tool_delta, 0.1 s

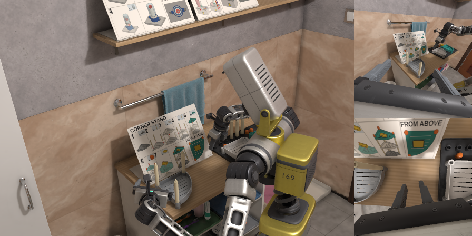R 124 1022 1598, -24 95 20, 64 0 77, 31. L -132 878 1123, 5 24 97, 98 17 -10, 110. Base. Camera 1171, -3 47 88, 100 6 0

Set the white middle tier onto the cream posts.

R481549496498499509496 L500500500 B500500500
